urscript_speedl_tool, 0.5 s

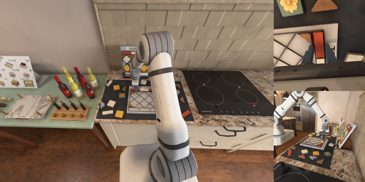R -11 654 604, 0 100 0, 3 0 100, 29. Base. Camera 1603, 0 75 66, 100 0 0

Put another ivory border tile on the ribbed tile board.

speedl(in_tool([0.096, -0.108, -0.035, 0.00, 0.00, -0.10]), a=5)
rq_move(181)
set_base([0.000, 0.000, 0.000])
